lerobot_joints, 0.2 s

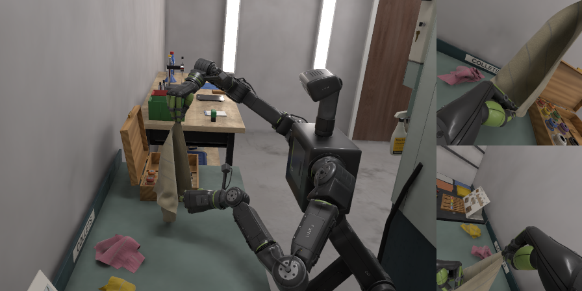R joints 118 29 -82 82 -75 58 -165, 529 6 403, 15 28 -95, 65 70 31, 0, tips 16 45 124, 23 50 126, 6 45 124, -10 43 56, -22 42 51. L joints 36 41 -48 128 -164 52 -64, 487 34 134, 30 -86 -41, -95 -32 -1, 0, tips 13 -40 125, 24 -46 124, 6 -49 126, -10 -42 57, -22 -41 51. Torso joints 397. Base. Camera 484 1286 792, -7 -93 -35, -100 5 7
{"right_j1.pos": 118.2, "right_j2.pos": 28.7, "right_j3.pos": -82.4, "right_j4.pos": 82.3, "right_j5.pos": -74.7, "right_j6.pos": 58.4, "right_j7.pos": -165.2, "right_grip.pos": 0, "right_thumb_x.pos": 15.7, "right_thumb_y.pos": 44.8, "right_thumb_z.pos": 124.1, "right_index_x.pos": 23.3, "right_index_y.pos": 50.2, "right_index_z.pos": 125.7, "right_middle_x.pos": 6.0, "right_middle_y.pos": 44.9, "right_middle_z.pos": 123.7, "right_ring_x.pos": -9.8, "right_ring_y.pos": 43.4, "right_ring_z.pos": 55.7, "right_little_x.pos": -22.2, "right_little_y.pos": 42.1, "right_little_z.pos": 50.9, "left_j1.pos": 36.0, "left_j2.pos": 41.5, "left_j3.pos": -48.2, "left_j4.pos": 127.8, "left_j5.pos": -163.9, "left_j6.pos": 52.1, "left_j7.pos": -64.1, "left_grip.pos": 0, "left_thumb_x.pos": 13.5, "left_thumb_y.pos": -39.5, "left_thumb_z.pos": 124.9, "left_index_x.pos": 24.0, "left_index_y.pos": -46.5, "left_index_z.pos": 124.5, "left_middle_x.pos": 6.5, "left_middle_y.pos": -48.8, "left_middle_z.pos": 125.7, "left_ring_x.pos": -10.2, "left_ring_y.pos": -41.6, "left_ring_z.pos": 56.7, "left_little_x.pos": -21.8, "left_little_y.pos": -41.5, "left_little_z.pos": 51.2, "t1.pos": 397.0, "forward.pos": 0.0, "left.pos": 0.0, "turn_left.pos": 0.0}

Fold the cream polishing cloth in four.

{"right_j1.pos": 118.2, "right_j2.pos": 28.7, "right_j3.pos": -82.4, "right_j4.pos": 82.2, "right_j5.pos": -74.6, "right_j6.pos": 58.4, "right_j7.pos": -165.3, "right_grip.pos": 0, "right_thumb_x.pos": 18.7, "right_thumb_y.pos": 75.2, "right_thumb_z.pos": 107.9, "right_index_x.pos": 18.8, "right_index_y.pos": 33.0, "right_index_z.pos": 117.8, "right_middle_x.pos": 3.9, "right_middle_y.pos": 32.6, "right_middle_z.pos": 115.7, "right_ring_x.pos": -9.9, "right_ring_y.pos": 42.9, "right_ring_z.pos": 55.8, "right_little_x.pos": -21.5, "right_little_y.pos": 41.2, "right_little_z.pos": 51.5, "left_j1.pos": 35.9, "left_j2.pos": 41.5, "left_j3.pos": -48.3, "left_j4.pos": 127.8, "left_j5.pos": -164.0, "left_j6.pos": 52.0, "left_j7.pos": -64.1, "left_grip.pos": 0, "left_thumb_x.pos": 19.5, "left_thumb_y.pos": -74.7, "left_thumb_z.pos": 107.0, "left_index_x.pos": 17.7, "left_index_y.pos": -31.2, "left_index_z.pos": 117.4, "left_middle_x.pos": 4.0, "left_middle_y.pos": -31.9, "left_middle_z.pos": 115.5, "left_ring_x.pos": -10.1, "left_ring_y.pos": -42.4, "left_ring_z.pos": 55.9, "left_little_x.pos": -21.3, "left_little_y.pos": -41.0, "left_little_z.pos": 51.2, "t1.pos": 397.0, "forward.pos": 0.0, "left.pos": 0.0, "turn_left.pos": 0.0}
